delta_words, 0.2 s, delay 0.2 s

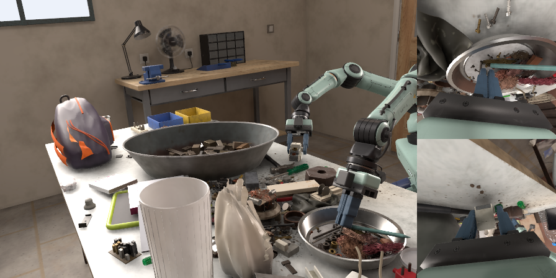R 291 449 1230, -26 65 -71, 94 0 -34, 45. L 287 462 745, -38 87 -32, 38 -17 -91, 5. Camera 494, -2 29 96, 100 8 0

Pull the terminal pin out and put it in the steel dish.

R right 0 tipaway 0 close 10 L right 0 tipaway 0 open 18
